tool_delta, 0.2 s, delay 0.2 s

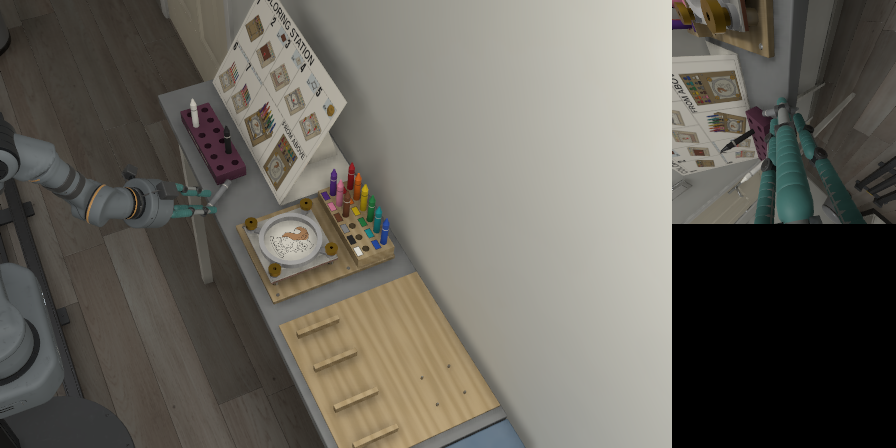R -232 1427 1090, 59 63 50, -5 65 -76, 30. Base. Camera 2295, 3 81 59, 100 -4 0

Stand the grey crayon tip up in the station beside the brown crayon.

R500500502500500500482
